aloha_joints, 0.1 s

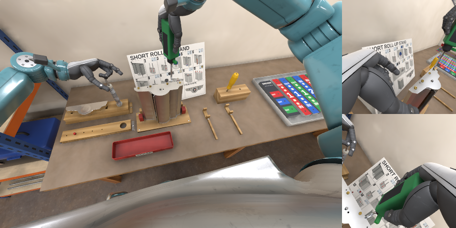R joints 95 36 -66 108 67 -88 48, 511 -111 410, 3 0 -100, 94 33 3, 36, tips 15 20 124, 24 71 126, 6 71 125. L joints 64 40 -56 75 123 -60 3, 527 107 298, -46 -73 -50, -85 53 0, 50, tips 15 -2 124, 15 -91 126, 6 -43 74. Torso joints 361. Base. Camera 119 -17 624, 53 -13 -84, -24 -97 0
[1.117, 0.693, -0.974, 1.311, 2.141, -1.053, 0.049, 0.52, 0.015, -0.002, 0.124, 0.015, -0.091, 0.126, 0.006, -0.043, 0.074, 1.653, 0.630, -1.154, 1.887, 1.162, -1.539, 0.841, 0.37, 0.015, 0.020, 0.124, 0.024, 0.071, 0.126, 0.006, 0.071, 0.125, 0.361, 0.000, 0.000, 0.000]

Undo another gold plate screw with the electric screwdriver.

[1.116, 0.693, -0.974, 1.311, 2.141, -1.053, 0.048, 0.52, 0.015, -0.003, 0.124, 0.015, -0.091, 0.125, 0.006, -0.043, 0.074, 1.634, 0.705, -1.130, 1.912, 1.187, -1.527, 0.796, 0.22, 0.017, 0.051, 0.115, 0.022, 0.054, 0.121, 0.005, 0.056, 0.120, 0.362, 0.000, 0.000, 0.000]
